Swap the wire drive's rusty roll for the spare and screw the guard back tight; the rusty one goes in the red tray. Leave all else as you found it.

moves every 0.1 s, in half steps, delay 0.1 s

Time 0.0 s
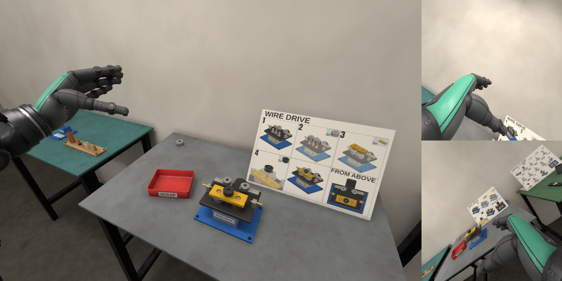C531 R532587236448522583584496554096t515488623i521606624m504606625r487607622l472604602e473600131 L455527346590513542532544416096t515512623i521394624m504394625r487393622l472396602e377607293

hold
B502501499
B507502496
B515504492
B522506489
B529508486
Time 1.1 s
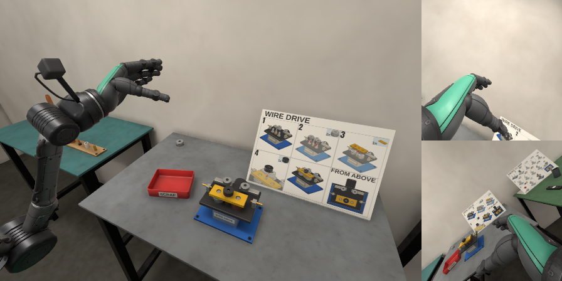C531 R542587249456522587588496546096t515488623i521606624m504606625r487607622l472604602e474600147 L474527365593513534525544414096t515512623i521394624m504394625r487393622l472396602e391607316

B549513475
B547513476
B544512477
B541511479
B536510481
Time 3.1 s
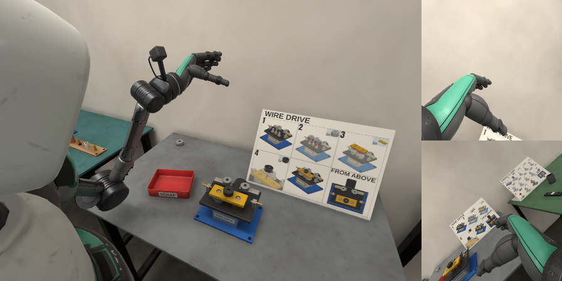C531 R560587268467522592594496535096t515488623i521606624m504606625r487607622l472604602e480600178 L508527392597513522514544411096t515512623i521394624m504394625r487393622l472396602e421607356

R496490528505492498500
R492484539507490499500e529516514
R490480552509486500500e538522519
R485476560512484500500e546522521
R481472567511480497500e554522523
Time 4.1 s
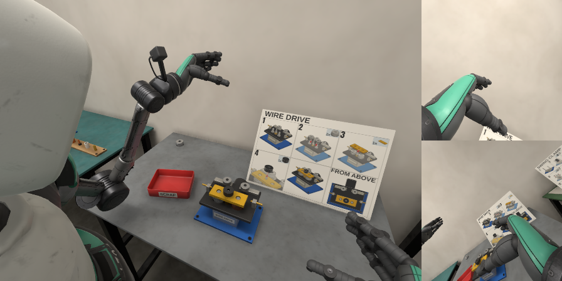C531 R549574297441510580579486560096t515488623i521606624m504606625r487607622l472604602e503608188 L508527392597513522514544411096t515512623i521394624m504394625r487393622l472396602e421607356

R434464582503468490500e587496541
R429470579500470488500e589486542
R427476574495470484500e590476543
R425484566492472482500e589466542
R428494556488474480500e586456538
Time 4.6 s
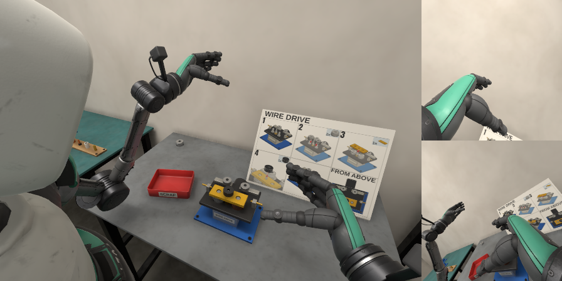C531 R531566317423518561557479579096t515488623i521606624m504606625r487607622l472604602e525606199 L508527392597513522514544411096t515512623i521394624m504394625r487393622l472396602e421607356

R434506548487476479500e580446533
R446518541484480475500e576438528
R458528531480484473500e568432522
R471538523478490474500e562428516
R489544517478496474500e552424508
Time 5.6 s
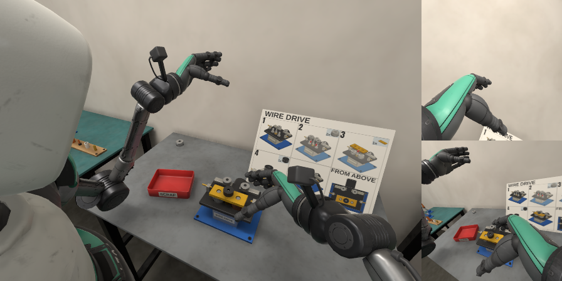C531 R521584328430564532536492593096t515488623i521606624m504606625r487607622l472604602e556574207 L508527392597513522514544411096t515512623i521394624m504394625r487393622l472396602e421607356

R563536480483516481500e506440476
R568530476484518484500e502448476
R569524474487518486500e497456473
R567520473489518487500e495460477
R563516473492516489500e492466477
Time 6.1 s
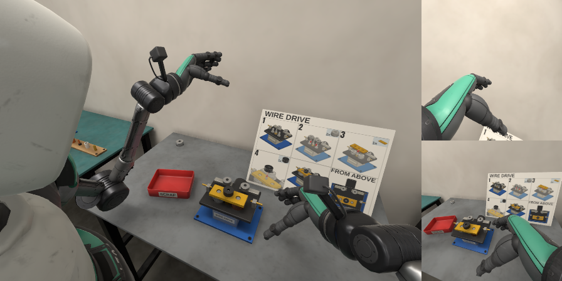C531 R539592323445577532548498588096t515488623i521606624m504606625r487607622l472604602e557560201 L508527392597513522514544411096t515512623i521394624m504394625r487393622l472396602e421607356

R557512472493516492500e490472476
R551510473494516494500e490476476
R545506477494514494500e492484482
R538506480496510495500e493490484
R529504484497508496500e493492487
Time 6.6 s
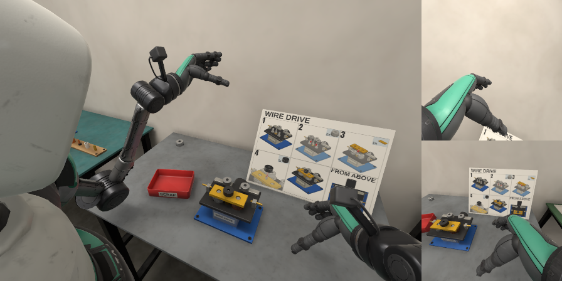C531 R552595316454582534559499581096t515488623i521606624m504606625r487607622l472604602e555553195 L508527392597513522514544411096t515512623i521394624m504394625r487393622l472396602e421607356

R521502487498508499500e494492490
R512500491
hold
hold
R500500500
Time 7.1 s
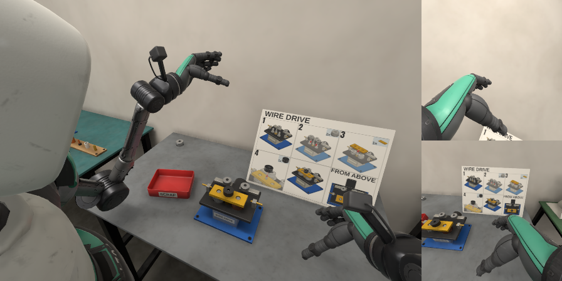C531 R556596314456583535563500578096t515488623i521606624m504606625r487607622l472604602e553552193 L508527392597513522514544411096t515512623i521394624m504394625r487393622l472396602e421607356

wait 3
Lr500502500
Li501500500m501500500r500520501l501508504
Li502500500r501551487l503537506
Li502500500m502500500r502561457l507561486
Lr502540448l506552460
Lr502513464l504524456
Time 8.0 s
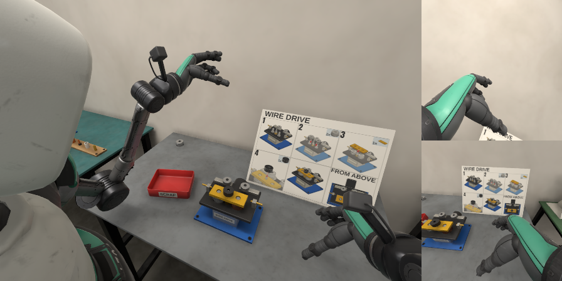C531 R556596314456583535563500578096t515488623i521606624m504606625r487607622l472604602e553552193 L508527392597513522514544411096t515512623i523395624m505394625r488447605l475437606e421607356

Lr501501488l500503475
Lr500500498l500500492
Lr500500496l500500495
Ri499500500m500493500r500499500 Lr500500498l501500498
Ri497500500m500467494r500480501l501492504 Lr500500498l501500498
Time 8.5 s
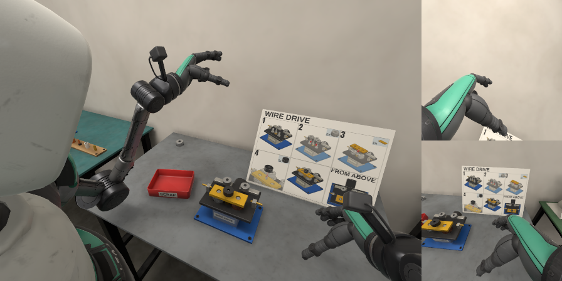C531 R556596314456583535563500578096t515488623i521606624m504606625r487607622l472604602e553552193 L508527392597513522514544411096t515512623i523394624m506394625r490460568l479462562e421607356

Ri495500500m501445473r501448487l503463506 Ll500500499
Rm502451457r502438457l507439486
Ri497500500m502474462r502460448l506448460
Rr502488463l504476456
Rm500498493r501499488l501496475
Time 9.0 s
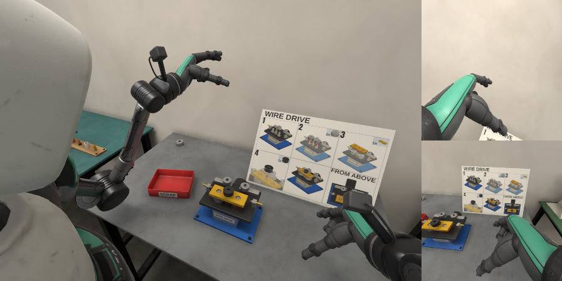C531 R556596314456583535563500578072t515488623i516604624m506545584r489540582l479542588e553552193 L508527392597513522514544411096t515512623i523394624m506394625r490460567l479461560e421607356

Rm500500495r500500498
Rt500502501i500493502m500500496r500500497l500501495 L499502497499502502500t500497501i500506501m500503500
Rt500508501i500488501 L500514491497508510500t500492501i500511501m500508500
Rt500512501i500485501 L502530483492514518500t500488501i500514501m500512500
Rt500513501i500490500 L505542475491520525500t500488500i501512500m500512500
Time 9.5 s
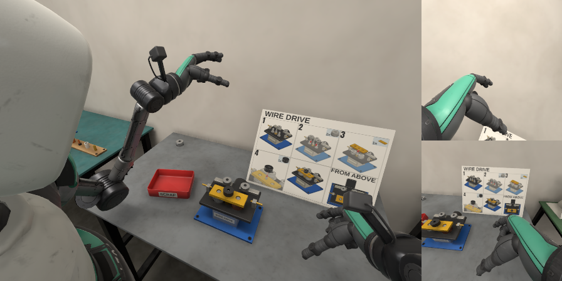C531 R556596314456583535563500578066t515490624i515598626m506544575r490540567l479539560e553552193 L508528391597515519511544411094t515509624i523401625m506398625r490460567l479461560e420607357

L507546472491524529500t500489500i501511500m500512500
L507548472493526533500t500488500i500511500m500512500
Rt500503498 L508548473493526533500t500486500i500511500m500512500
R502498501501500498500t500501500i500493500m500500499r500501499 L508550473496526532500t500489500i500505500m500511500
Ri500499500r500501500 L508550473498526533500t500497500i500504500m500505500
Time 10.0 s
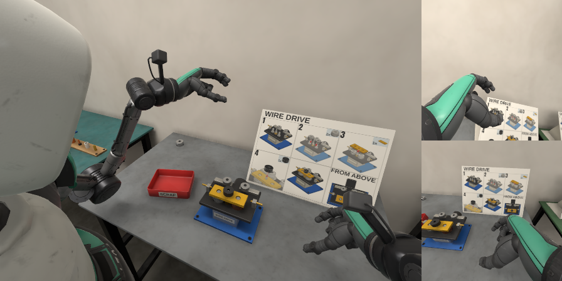C531 R556596314456583535563500578047t515504625i515588626m506543575r490540566l479539560e553552193 L509541384592540499483536408055t515489624i524421626m506418625r490460567l479461560e413603361

Rt500505500i500497500 L508550473500524532500t500498500m500503500
Rt500502500i500503500 L509548471502524533500t500498500i500503500m500502500r500500499
Rm500500501 L510550469503526531500t501488499i499507499m500506499r500499498l500499498
L510550469505526532500t500499500i500501500m500501500r500499500l500499500
L512552470508524532500i500498500m500499500
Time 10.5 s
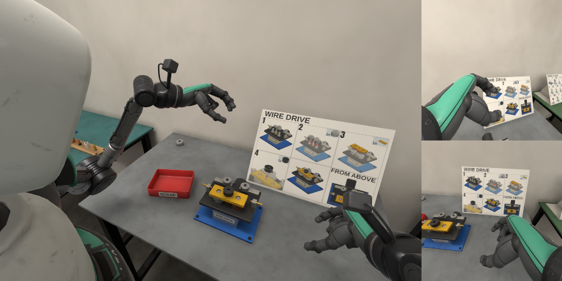C531 R557596314457583536563499578043t515507625i515586626m506543574r490541566l479539560e553552193 L511557375572566480452527417035t516478624i523428625m506427625r490460565l478461559e409598366

L510550469509524533500r500500501
L510550469510526531500
L510550469511526529500
L511552467513524530500
L513554468516524529500
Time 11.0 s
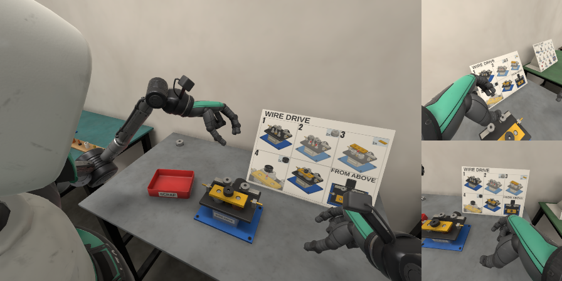C531 R557596314457583536563499578043t515507625i515587626m506544575r490541566l479539560e553552193 L512570368549583474431518430042t515482624i524425625m506425625r490459566l478460560e410594369

L513554468517524528500
L510556469518524526500
L509554471520524525500
L508556473523526524500
L509558475523524524500
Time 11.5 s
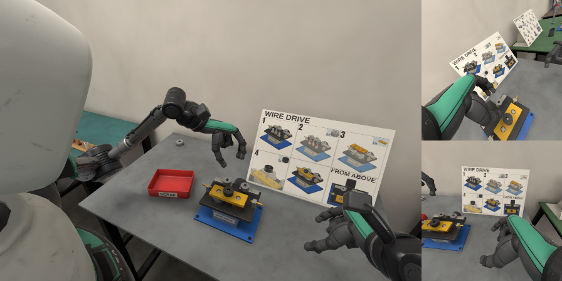C531 R557596314457583536563499578043t515507625i515587626m506544575r490541566l479539560e553552193 L514584361521596481415509448042t515482624i524425625m506425625r490459566l478460560e415592371

L508558477522524522500
L506556481522522519500
L505548487520526513500
L501528494515550506500
L501510498506578501500
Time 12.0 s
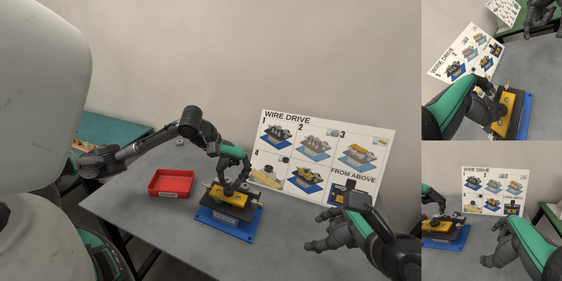C531 R557596314457583536563499578043t515507625i515587626m506544575r490541566l479539560e553552193 L515599357501600498405500468042t515482624i524425625m506425625r490459566l478460560e419591371

L499498502501594498500
L501496503500592496500
L502496501498562495500
R500500500
L498498499
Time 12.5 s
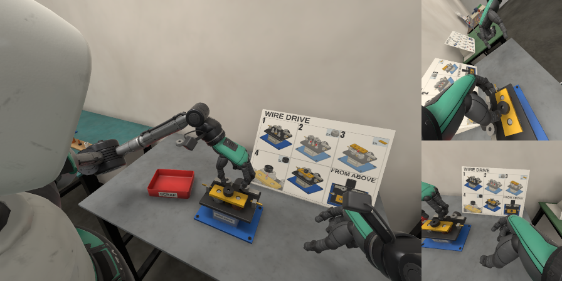C531 R557596314457583536563499578043t515507625i515587626m506544575r490541566l479539560e553552193 L515600357500600500407500537042t515482624i524425625m506425625r490459566l478460560e418588373

hold
hold
hold
hold
L488516500t500497500i500501500m500501500
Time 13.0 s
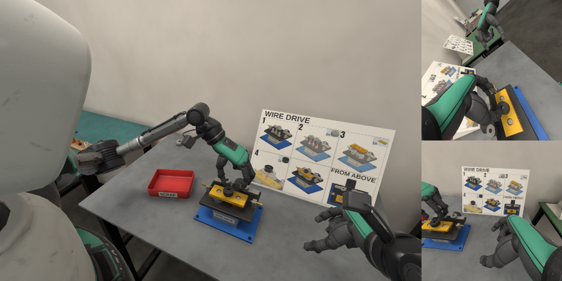C531 R557596314457583536563499578043t515507625i515587626m506544575r490541566l479539560e553552193 L515600357501600500407501537042t515482624i524425625m506425625r490459566l478460560e418588373

L477532501502500501500t500490498i500504499m500504499r500500498l501500499
L478540502t500496500i500502500m500501500r500501500l501501500
L490536501500506500500t500501500
L498524499500542500500m500499501r500500501
L500510500500580500500
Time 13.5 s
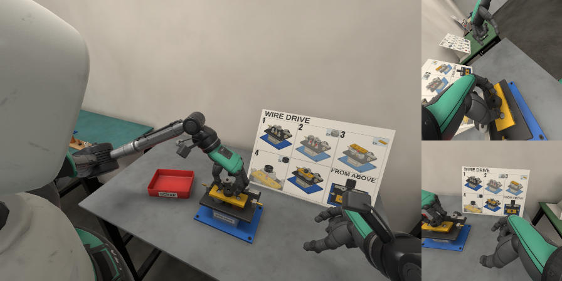C531 R556596314457583536563499578043t515507625i515587626m506544575r490541566l479539560e553552193 L511608357500600500411500546037t515479624i524427625m506426625r490460566l479461560e413590372

L503500499501602498500
L503500499501606498500
L502500496501608498500
L500500496501608498500e590462499
L501502494501610498500e580436508
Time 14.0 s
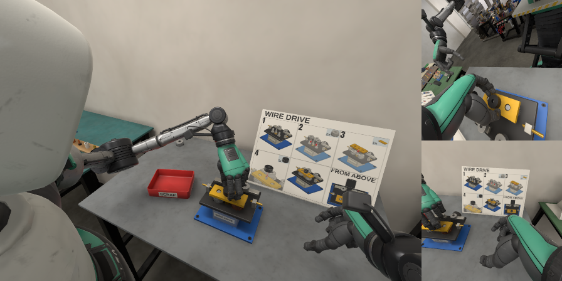C531 R557596314457583536563499578043t515507625i515587626m506544575r490541566l479539560e553552193 L511608357500600500474500596038t515479624i524427625m506426626r490460566l479461560e428587372

L502500496501608498500e575412514
L501500498502608496500e570404509
L501500498502608496500e567404498
L501502498504608497500e564410487
L499502497503608499500e558410482
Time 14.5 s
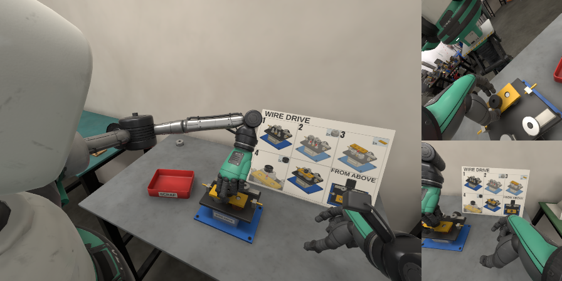C531 R557596314457583536563499578043t515507625i515587626m506544575r490541566l479539560e553552193 L512609357501600500563500578038t515480624i524427625m506426626r490460566l479461560e447567374

L499502497501608498500e548414479
L499502497501600498500e537428479
L498500499500566500500
L498500499
L500500500500504500500
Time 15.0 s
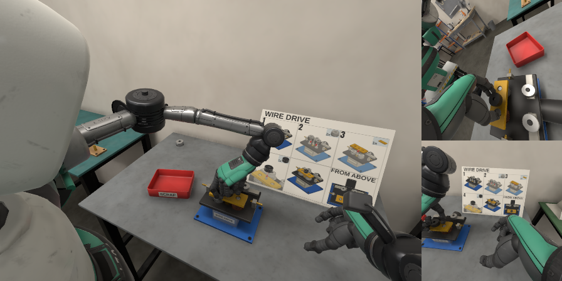C531 R557596314457583536563499578043t515507625i515587626m506544575r490541566l479539560e553552193 L511609357500600500599500513038t515480624i524427625m506426626r490460566l479461560e458549369

L500500500
hold
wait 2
L499496506t500495500i500505500m500506500
L498494512500498500500
L498494512500496500500i500505500m500506500e499488502
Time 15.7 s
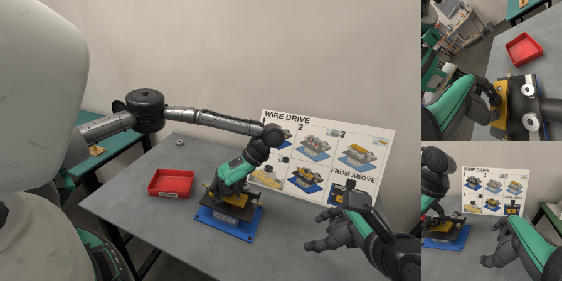C531 R557596314457583536563499578043t515507625i515587626m506544575r490541566l479539560e553552193 L511608358500600500599500513033t515477624i524430625m506430626r490460566l479461560e457549370

L500496504500494500500t500497500i500505500m500506500e500484500
L500498500500492500500t500501500i500505500m500506500e501482498
L500498500500488500500t500501500i500501500m500502499e503490499
L500500500500482500500t501488497i499506498m500506497r500500498l500499499
L500500500500470500500t502475493i498512496m500512494r500500497l500500497
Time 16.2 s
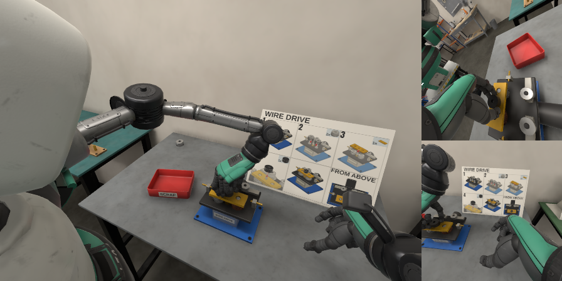C531 R557596314457583536563499578043t515507625i515587626m506544575r490541566l479539560e553552193 L511608359500600500598500519027t515476624i524434626m506434626r490460566l479461560e457546370

L502498501499438502500t504467488i498516495m499516493r500500497e483504511
L502498501499404502500i498516494r500500497l501500497
L501496503499386502500t504469488i497518494m499517492r500500497
L499496502499384502500r500500497l501499498e428512540
L500496504497382501500r500500497l500500498
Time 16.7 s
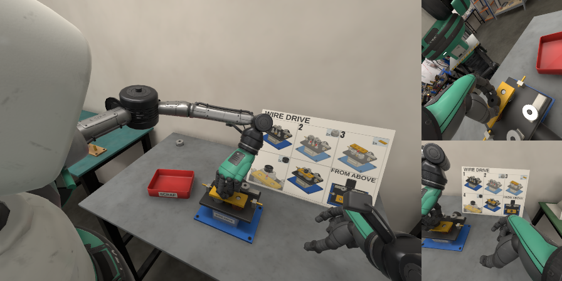C531 R557596314457583536563499578043t515507625i515587626m506544575r490541566l479539560e553552193 L511608359500600501570500572022t514472624i524435625m505435625r490460562l479461556e451548374

L500494504497382501500
L502494505498382499500i498519493r500499497l500500498e392496534
L502492505500382500500
L502492505500382500500e395478517
L501492507498384499500r499499499l500499499e401474509
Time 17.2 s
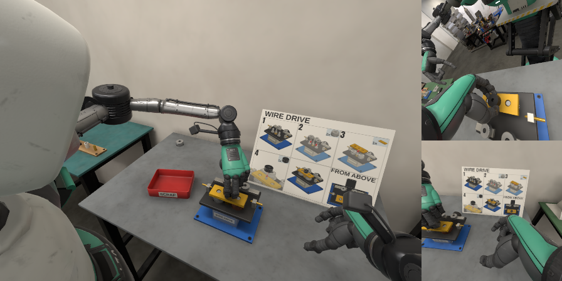C531 R557596314457583536563499578043t515507625i515587626m506544575r490541566l479539560e553552193 L511608358499600501476499597022t515471624i525434626m505435625r491459558l479460553e428548382

L499492506499394497500e421468502
L500492504501404498500e437464497
L500492504501412498500i496520493m500517493r500499499l500499499e457458495
L501492503501418498500e473462494
L499492502500422500500e485486498
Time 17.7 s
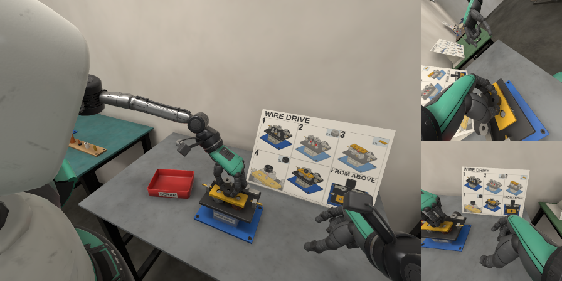C531 R557595314457583536563499578043t515507625i515587626m506544575r490541566l479539560e553551193 L511609358499600500409499541022t516471624i525434626m505436625r490458557l478459552e411540383

Re500504500 L499492502500420500500e493512501
L499494502500412500500e508518502
L499494502500402500500
L500494500499394502500e564494499
L502496501499388502500t500470488m501515493r500499499
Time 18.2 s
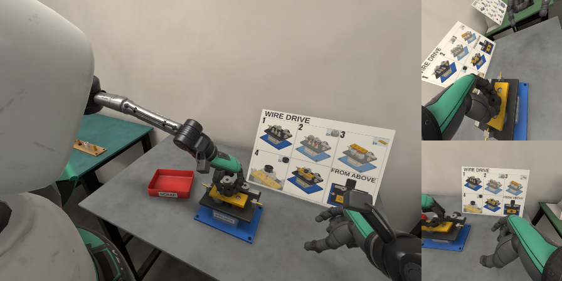C531 R557596314457583536563499578043t515507625i515587626m506544575r490541566l479539560e553552193 L511608358499600500409499459022t517472624i524434626m505437625r490458556l478459551e415541383

L502496501499384502500e605488487
L500498500499382502500
L500498500499382502500
L501498498498382504500e602506467
L501500498497382505500t503467487i497516494m499514494e597476457
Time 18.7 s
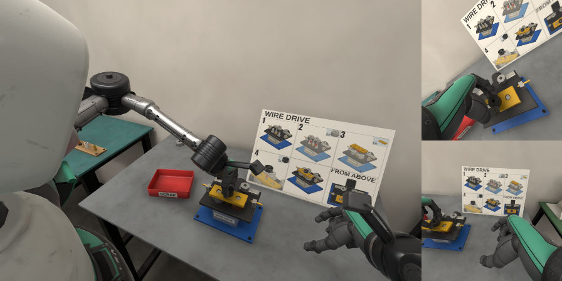C531 R557596314457583536563499578043t515507625i515587626m506544575r490541566l479539560e553552193 L511608359501600500476500403022t514473624i524436625m507437625r490457556l478459551e435541380

L499500497497382505500e588450448
Re500500500 L499502497497382505500e579440441
L499502497498390504500t506468488e561442443
L499500497499428502500
L499500497499470502500e517486482
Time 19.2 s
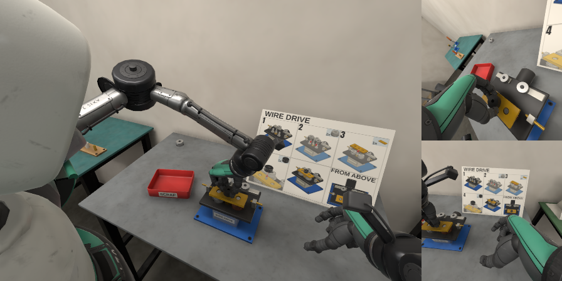C531 R557596314457583536563499578043t515507625i515587626m506544575r490541566l479539560e553551193 L511607359500600501574500433022t512473624i524436625m506436625r490457556l478459551e457530366

Lt507468487
hold
L500500500498500499500
Lt502483495i498509497m500508497
L500500500498502499500t499500500i500501500m500501500
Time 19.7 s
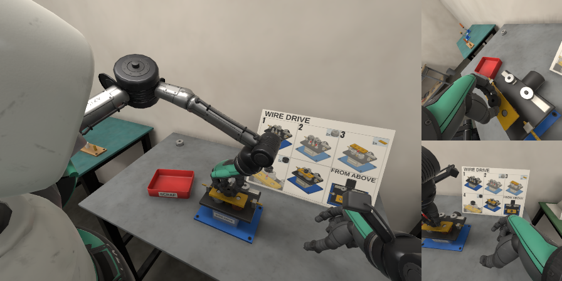C531 R557596314457583536563499578043t515507625i515587626m506544575r490541566l479539560e553552193 L511607359500600501578501438022t514473624i525436625m506436625r490457556l478459551e458529365

L500500500500506500500t499501500i500499500m500499500
L501500498500510500500t499501500i500499500m500498500
L501500498500536500500t500501500i500498500m500498500
L500500500499576497500t500502500i500498500m500498500
L499500502499606497500t501504500i499494500m500494500r500501504l500500502e453466520
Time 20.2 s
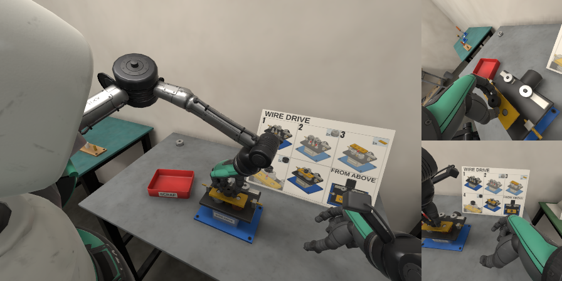C531 R557596314457583536563499578043t515507625i515587626m506544575r490541566l479539560e553552193 L511607359500600500571500429027t513475624i525433626m506433626r490457556l478459551e457528366

L497498501502618496500i499495499m500494499r500501503l500501503
L498496499502620496500t501502500i499497499r500502506l501502506
L498498499501620498500t501500500m500499500r500501504e413480534
L499498502501618498500i500501500m500501500l500500503
L499496502502618496500r500500502l500500502
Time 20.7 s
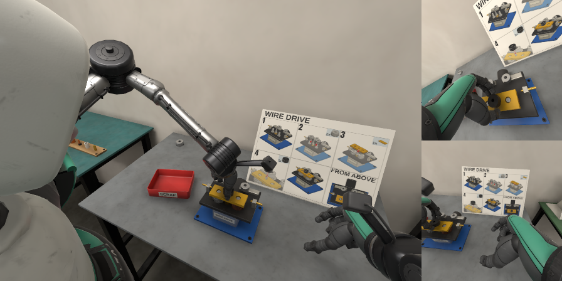C531 R557596314457583536563499578043t515507625i515587626m506544575r490541566l479539560e553552193 L511608359500600500480500402037t514479624i524428625m506427625r490459562l479461556e441522372

L499496502500618496500r500500502l500500502e383528538
L498496504500618496500r500500502
L497498505499608497500r500500502
L500498504500590496500
L503498504499574497500
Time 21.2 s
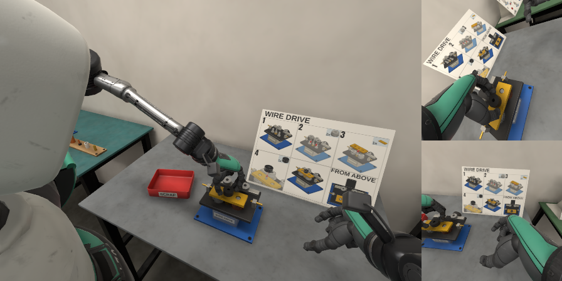C531 R556596314457583536563499578043t515507625i515587626m506544575r490541566l479539560e553552193 L511608358499600500404499473035t515478624i524428625m506428625r490459565l478461559e414526380

L503498504499566497500r500501501
L504496505499564497500e484540512
L502498505501566498500e488570518
Re500500500 L499500506501568498500e493580517
L500500504501576498500e508584514
